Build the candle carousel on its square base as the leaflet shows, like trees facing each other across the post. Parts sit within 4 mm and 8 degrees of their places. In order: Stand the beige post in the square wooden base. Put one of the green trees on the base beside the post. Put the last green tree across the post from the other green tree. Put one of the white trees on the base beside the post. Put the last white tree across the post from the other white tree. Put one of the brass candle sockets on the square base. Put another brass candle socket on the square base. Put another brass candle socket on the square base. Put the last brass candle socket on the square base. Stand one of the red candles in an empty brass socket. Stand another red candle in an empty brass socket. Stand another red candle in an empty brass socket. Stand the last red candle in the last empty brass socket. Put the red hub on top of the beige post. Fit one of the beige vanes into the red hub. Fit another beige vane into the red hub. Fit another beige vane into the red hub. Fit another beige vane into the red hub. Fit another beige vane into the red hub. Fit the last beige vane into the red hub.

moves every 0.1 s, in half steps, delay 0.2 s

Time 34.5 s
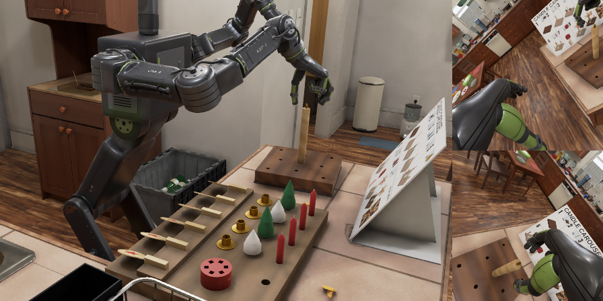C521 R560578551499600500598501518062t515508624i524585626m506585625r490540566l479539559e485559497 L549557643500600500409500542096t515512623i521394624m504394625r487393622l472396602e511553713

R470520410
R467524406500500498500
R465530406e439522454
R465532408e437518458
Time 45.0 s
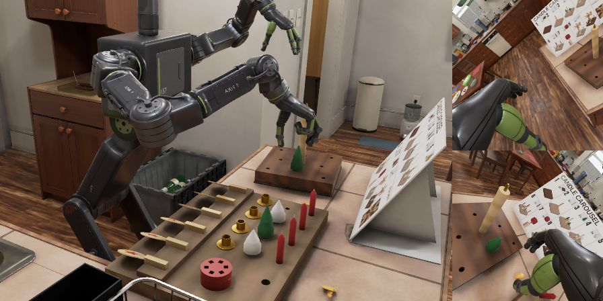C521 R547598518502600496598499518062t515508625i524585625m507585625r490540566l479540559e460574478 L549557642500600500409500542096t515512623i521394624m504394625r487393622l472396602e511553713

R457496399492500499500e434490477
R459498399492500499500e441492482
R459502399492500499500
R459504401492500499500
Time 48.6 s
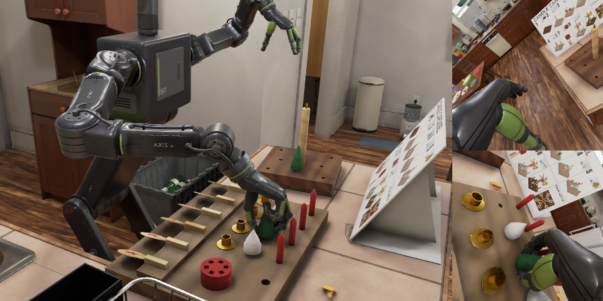C521 R525625456504598479598500518028t515524625i524567626m506567625r490540561l479541555e425577469 L549557642500600500409500542096t515512623i521394624m504394625r487393622l472396602e511553713

R498486500
R498474500l500501498
R498466502r500501499
R500458506
R505444520
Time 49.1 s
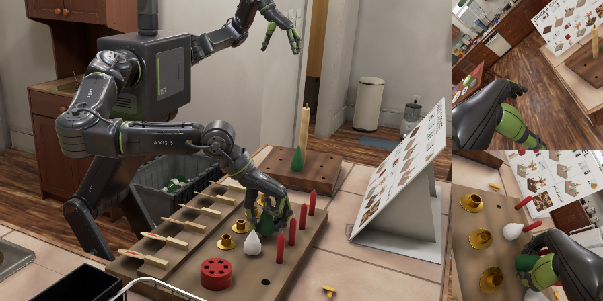C521 R525622456504598479598500518028t515524625i524567626m506567625r490541557l479541552e425577469 L549557642500600500409500542096t515512623i521394624m504394625r487393622l472396602e511553713

R513432537t501521494r499501499
R520430557500502500500
R527430572502504500500
R530434580
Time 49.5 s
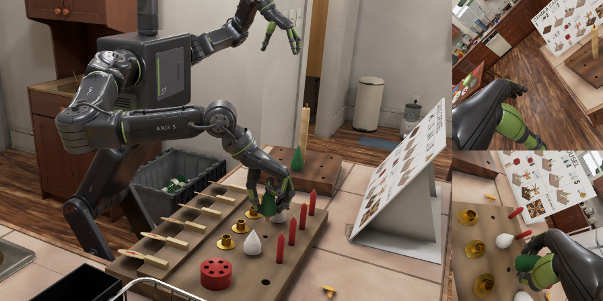C521 R526611460504598479598500518028t515524625i524567626m506567625r490542557l478542551e426574468 L549557642500600500409500542096t515512623i521394624m504394625r487393622l472396602e511553713

R532440584500502500500e554484504
R532446588500502502500e559478506
R532450590500504502500
R533454592
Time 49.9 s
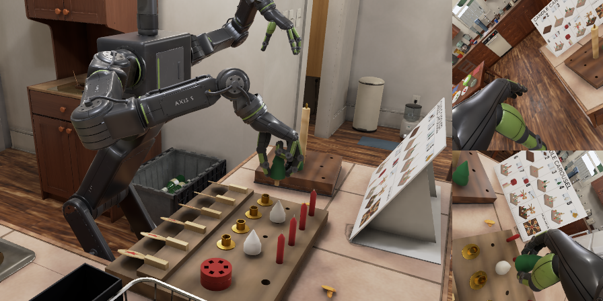C521 R532597477504598479599500516028t514524625i524567626m506567625r490542556l478542551e436571469 L549557642500600500409500542096t515512623i521394624m504394625r487393622l472396602e511553713

R535456592502502500500
R535458592502502500500
R535458594500504500500
R533460594
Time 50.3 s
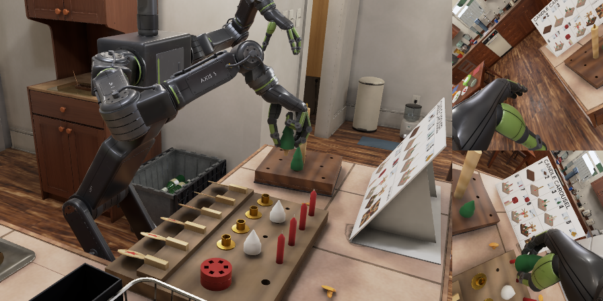C521 R539587497502598480599500513028t514524625i524567626m506567625r490542556l478542551e450567472 L549557643500600500409500542096t515512623i521394624m504394625r487393622l472396602e511553713

R533460594500502498500
R535462592502502498500
R535462592502504500500e570462553
R533462592
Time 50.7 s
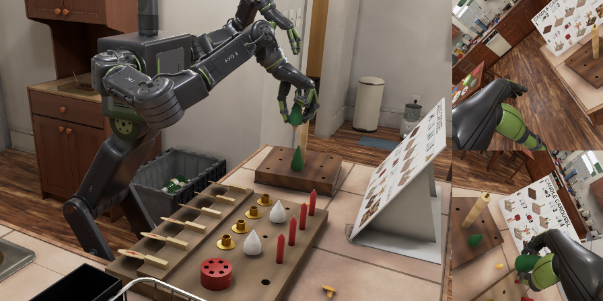C521 R546580515502598479599500511028t514524625i524567626m506567625r490542556l478542551e467562481 L549557643500600500409500542096t515512623i521394624m504394625r487393622l472396602e511553713

R533460592500502500500
R532462590500502500500
R530466586500504498500
R525474574t503521494m500490496r500501499
